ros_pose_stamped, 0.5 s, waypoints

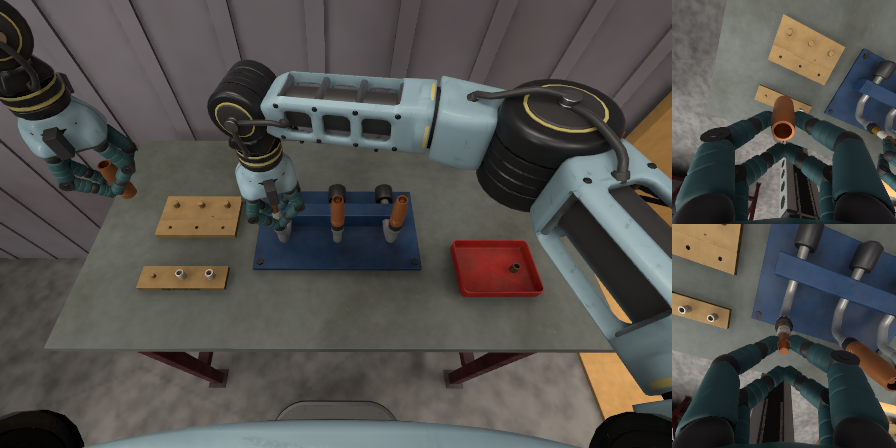R 438 105 181, 0 0 -100, 31 -95 0, 5, tips 18 -10 130, 19 11 130, -19 5 128, -19 -5 128. L 439 338 263, 0 0 -100, 39 -92 0, 16, tips 19 15 130, 19 -17 130, -19 -4 127, -19 5 127. Base. Head 0 57. Camera 124 3 631, 55 0 -84, 0 -100 0
right_pose: {position: {x: 0.4382, y: 0.1045, z: 0.1808}, orientation: {x: 0.987, y: 0.158, z: -0.003, w: 0.001}}
right_gripper: {position: 0.0051}
right_thumb: {thumb_x: 0.0179, thumb_y: -0.0104, thumb_z: 0.1304}
right_index: {index_x: 0.0186, index_y: 0.0109, index_z: 0.1303}
right_middle: {middle_x: -0.0186, middle_y: 0.0050, middle_z: 0.1282}
right_ring: {ring_x: -0.0186, ring_y: -0.0049, ring_z: 0.1281}
left_pose: {position: {x: 0.4389, y: 0.3376, z: 0.2632}, orientation: {x: 0.980, y: 0.198, z: -0.001, w: 0.001}}
left_gripper: {position: 0.0158}
left_thumb: {thumb_x: 0.0186, thumb_y: 0.0152, thumb_z: 0.1300}
left_index: {index_x: 0.0186, index_y: -0.0168, index_z: 0.1303}
left_middle: {middle_x: -0.0186, middle_y: -0.0042, middle_z: 0.1265}
left_ring: {ring_x: -0.0186, ring_y: 0.0052, ring_z: 0.1265}
base: {forward: 0.0000, left: 0.0000, turn_left: 0.000}
head: {pan: 0.003, tilt: 0.990}

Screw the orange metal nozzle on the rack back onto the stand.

right_pose: {position: {x: 0.4453, y: 0.1253, z: 0.1810}, orientation: {x: 0.894, y: -0.448, z: 0.000, w: 0.000}}
right_gripper: {position: 0.0000}
right_thumb: {thumb_x: 0.0190, thumb_y: 0.0116, thumb_z: 0.1184}
right_index: {index_x: 0.0186, index_y: -0.0219, index_z: 0.1093}
right_middle: {middle_x: -0.0186, middle_y: -0.0218, middle_z: 0.1103}
right_ring: {ring_x: -0.0186, ring_y: 0.0201, ring_z: 0.1111}
left_pose: {position: {x: 0.4387, y: 0.3368, z: 0.2640}, orientation: {x: 0.981, y: 0.196, z: 0.000, w: 0.002}}
left_gripper: {position: 0.0013}
left_thumb: {thumb_x: 0.0186, thumb_y: -0.0130, thumb_z: 0.1149}
left_index: {index_x: 0.0186, index_y: 0.0280, index_z: 0.0944}
left_middle: {middle_x: -0.0186, middle_y: 0.0261, middle_z: 0.1018}
left_ring: {ring_x: -0.0186, ring_y: -0.0252, ring_z: 0.1029}
base: {forward: 0.0007, left: 0.0003, turn_left: 0.000}
head: {pan: 0.016, tilt: 0.987}
